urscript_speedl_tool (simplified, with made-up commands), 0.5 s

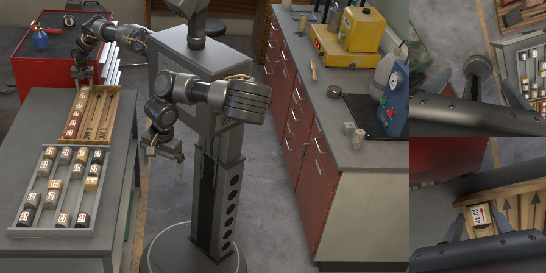R -574 1257 2021, 0 100 0, 100 0 3, 58. L -81 886 988, 0 100 0, -88 0 48, 110. Base. Camera 2128, 3 61 79, 100 -5 0

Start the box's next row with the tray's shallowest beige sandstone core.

right: speedl(in_tool([-0.084, -0.006, -0.088, 0.00, 0.00, 0.00]), a=5)
right: rq_move(121)
left: speedl(in_tool([0.000, 0.000, 0.000, 0.00, 0.00, 0.00]), a=5)
left: rq_move(0)
set_base([0.000, 0.000, 0.000])
